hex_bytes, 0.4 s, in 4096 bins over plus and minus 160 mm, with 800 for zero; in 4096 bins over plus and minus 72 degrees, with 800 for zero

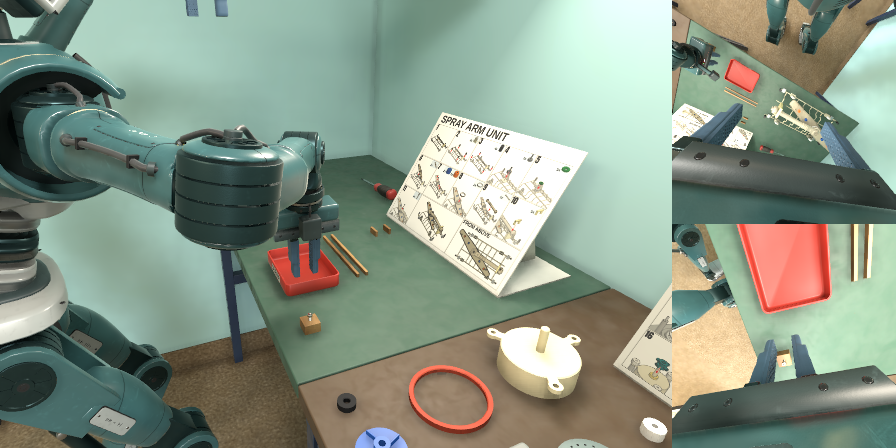R -54 383 651, -1 100 5, 92 -1 39, 22. L -238 -27 880, -1 100 1, -65 -2 76, 110. Base. Camera 466, 0 42 91, 100 0 0

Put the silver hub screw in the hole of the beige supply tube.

53F7778FD8037BF7FECC1800800800800800800000800800800
